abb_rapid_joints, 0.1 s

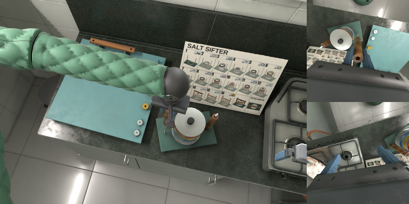R joints 102 82 -102 131 -89 89 -131, 548 -424 304, 0 0 -100, 0 100 0, 110. L joints 107 33 -106 121 99 -76 82, 613 17 322, 0 0 -100, 6 100 0, 25. Torso joints 803. Camera 333 3 1088, 37 9 -93, 24 -97 0
T_ROB_R: MoveAbsJ [101.8,81.8,-101.9,131.0,-89.3,88.6,-130.9], vmax, fine, tool0;
T_ROB_R: g_MoveTo 110.0;
T_ROB_L: MoveAbsJ [107.2,32.6,-106.4,121.1,98.7,-76.3,82.2], vmax, fine, tool0;
T_ROB_L: g_MoveTo 25.1;
Set_torso [803.2];

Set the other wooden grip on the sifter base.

T_ROB_L: MoveAbsJ [107.0,32.6,-106.5,121.0,98.5,-76.2,82.3], vmax, fine, tool0;
T_ROB_L: g_MoveTo 0.0;
